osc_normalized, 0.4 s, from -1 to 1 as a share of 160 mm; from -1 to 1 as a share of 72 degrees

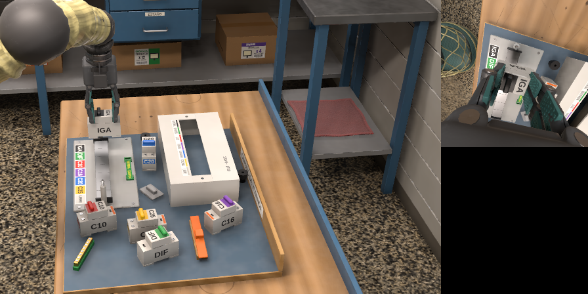R 719 5 144, 1 -2 -100, 95 -31 1, 44. Camera 260 -1454 1050, 40 73 -55, 89 -46 4

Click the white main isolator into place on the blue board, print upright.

[-0.033, 0.103, -0.171, 0.000, 0.000, 0.008, 0.39]
